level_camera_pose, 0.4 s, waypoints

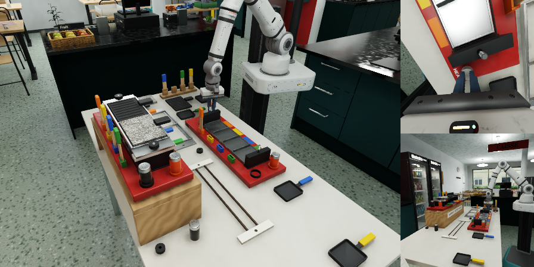R 57 654 1187, 0 100 0, -97 0 -26, 10. Base. Camera 719, 0 56 83, 100 0 0
R514663547500600500403500474010 B500500500

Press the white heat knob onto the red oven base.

R514668547500600500403500474010
